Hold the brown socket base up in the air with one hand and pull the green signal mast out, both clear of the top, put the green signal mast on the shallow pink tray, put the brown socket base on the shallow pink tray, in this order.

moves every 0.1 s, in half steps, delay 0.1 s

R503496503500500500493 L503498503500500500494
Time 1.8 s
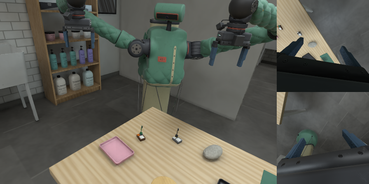C526 R431548459500600500400500494110e379508575 L590549417500600500600500506110e691514491

R495500507491502496500 L496500501
R487506513479504490500 L485506497502498502500
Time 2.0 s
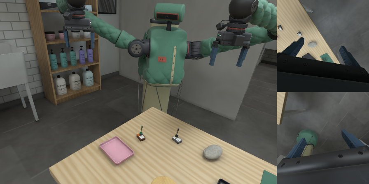C526 R430548460501600498400501495103e378509576 L590549417500600500600500506104e691514491

R481510515472506486493 L474510494502496502494
R482510510475506487500 L474510494504496501500
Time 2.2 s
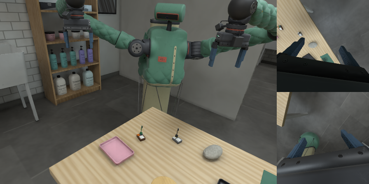C526 R428550461506599488400505497096e373522580 L587550416500600502600500507098e689514489

R489508507479506490500 L478510493
R495508507481506490492e469618490 L482512492502498502493
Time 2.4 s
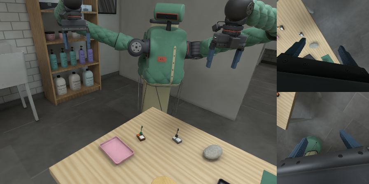C526 R426551461509598480400509498096e369532582 L584552415500600503600500508098e687515488

R497506505485506489500e475610487 L482512494502496502500
R496510501488506490500e487568495 L480510494504496501500
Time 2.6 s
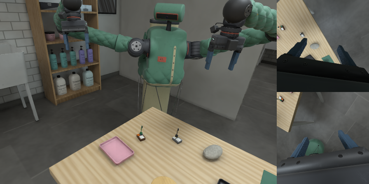C526 R426552461513596474401513499088e366546580 L583553414499600504600501509091e685515486

R498506500490506492500e496514517 L478510495504496501500
R499506504490506490500 L479508497
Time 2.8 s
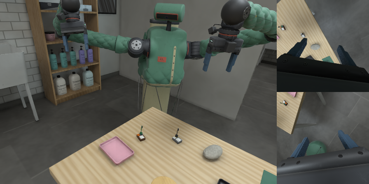C526 R426553461515594470401516501088e366547583 L580555413499600506599500510091e683516485

R498506502490508490493e503478540 L478510495502498502494
R500516492488514484500 L467516489505496503500
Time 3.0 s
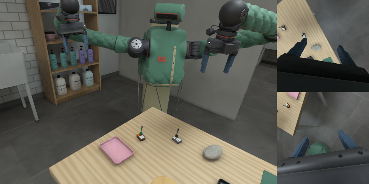C526 R425554461518592466402520503081e366544589 L578556413498600507599501511085e681516483

R505526478489520478493 L451526482507492503494e443514464
R514534462493524471500 L438534479509492502500e431516458
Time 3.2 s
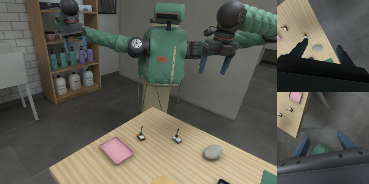C526 R426556460521590463403525507074e367542591 L575557412497600508599502513079e679517482

R522536452502524471492 L438530479509492502494e434520459
R531534446508524472500 L442530480509492502500e436524461
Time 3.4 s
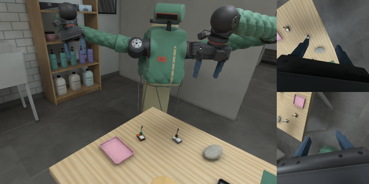C526 R428561454528587459409537517066e366545589 L566562409497599512599501517073e670519477

R535530447513522477500 L447528481507492503500e439524464
R534524451516518480493 L451524484507494503493e442526468
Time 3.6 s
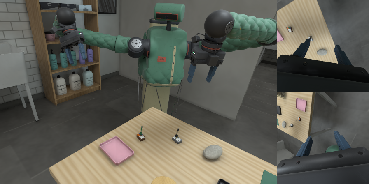C526 R431565448533586461414544526066e365553581 L560565406496599515598501519073e664521474

R532522458516516482500e504650372 L458520487505494503500e447522473
R528518461517514484500e516636380 L461520488505494503500e449522474
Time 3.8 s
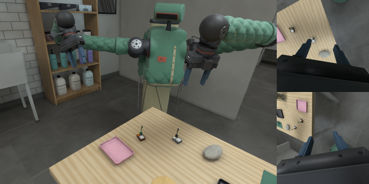C526 R433568443536586464419548534059e365566569 L555568405494598517598502522066e660522472

R534516458519512484493e528620377 L457520489505494503494e445524473
R540520448523514483500 L451524484507494503500e434530470
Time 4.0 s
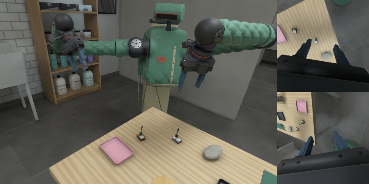C526 R436569438540586468424550541052e367577559 L550570403493598519597502524060e656524470

R548526440529516481492 L442530480509492504494e423534468
R549524436531516481500 L438532477509492504500
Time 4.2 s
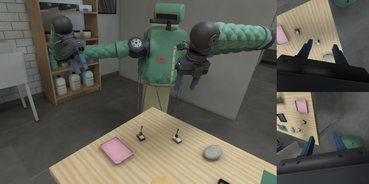C526 R441572432544586474430551550044e371587546 L545573401492597522596502526054e650526467

R550522438533514480496 L438532479509492502496
R549518442533514482500 L439528483507492503500
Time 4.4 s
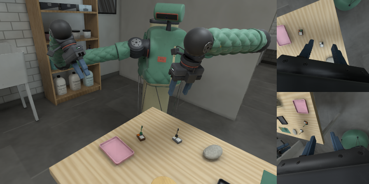C526 R444574427548585480435550557040e373591539 L540576399490596525596502528050e646528466

R549518442533514482500 L439530483507492503500
R549518442533512482500 L440528481507492505500e413540478
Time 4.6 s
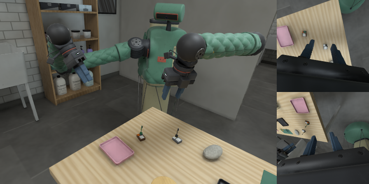C526 R450577419554583490443546568040e381597524 L532580396489595528595502532050e636532463

R550518440533512482500 L438532481509492504500e407542480
R550518438533512482500 L440534481509492504500e406544482
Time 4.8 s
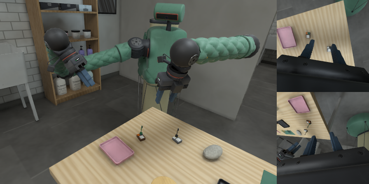C526 R455580412559580498448540576040e387600515 L525584394487594531594502535050e629535461

R548514440533510482500 L443536482509492502500
R551514442535510482500e558508428 L445540484507490503500
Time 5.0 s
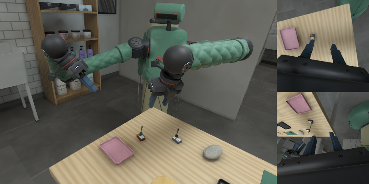C526 R460582405565576505454534582040e393602507 L519588392485593534593501537050e621539460

R549512442533510484500e551492435 L452544486507492503500
R547510442533510484500e556496436 L463550490507492503500
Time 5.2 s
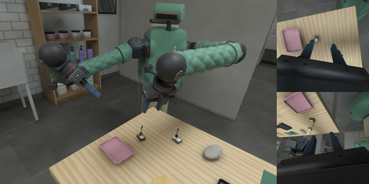C526 R465583399569571512459526587040e398601501 L513593390483592536592501540050e615543459

R549510442533510482500 L474550494507492503500
R550512440535510482500 L487548497507494503500
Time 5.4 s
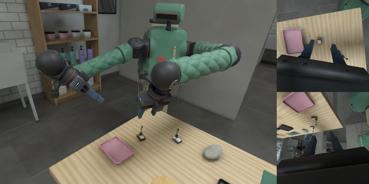C526 R469585393574565518463518591040e403602495 L510598389482591538590500543050e611547459

R548512440533508484500 L496544501505496503500
R544510447530506487500 L501536504502496502500
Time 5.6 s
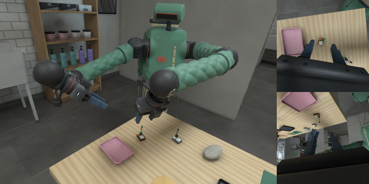C526 R473586387578559522466510593040e407602492 L510602389481590540590500544050e610549459

R531502464522506489500 L501522506502496502500
R517498484 L501506506
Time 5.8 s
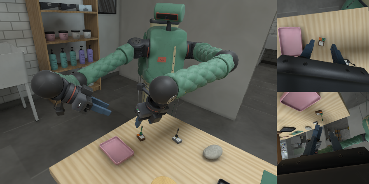C526 R477587381581552527468501595040e415603484 L509606389479589540589500545050e611553458

L501500504
R501496504
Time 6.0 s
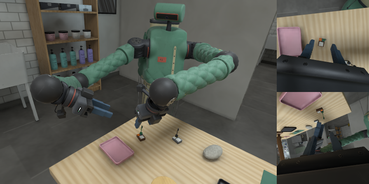C526 R478587381582551527469500595040e416603484 L509607389479589541589500546050e611553458

hold
hold
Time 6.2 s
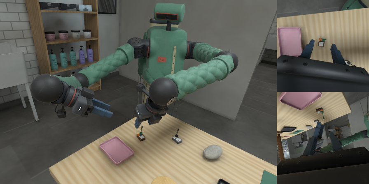C526 R478587381582551527469500595040e416603484 L509607389479589540589500546050e611554458

R502496502
R503494503 L503494505
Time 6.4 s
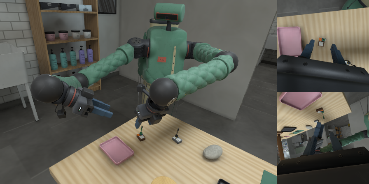C526 R478588381582551527469500595040e416603484 L509607389479589540589500546050e611554458

hold
R503494503
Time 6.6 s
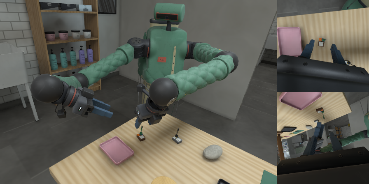C526 R478587381582551527469500595040e416603484 L509607389479589540589500546050e611554458

hold
hold
L502520502e467520499
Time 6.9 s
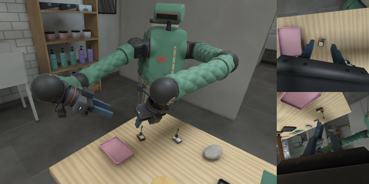C526 R478587381582551527469500595040e416603484 L509606389479589540589500546050e611553458

L500546502500500500497
L500564502
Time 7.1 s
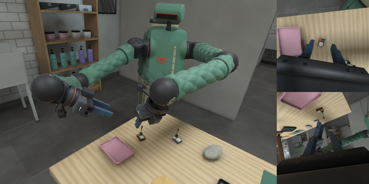C526 R478587381582551527469500595040e416603484 L509609389479589541589500546050e611555458

R500496502 L500568502
L502554502498500500493
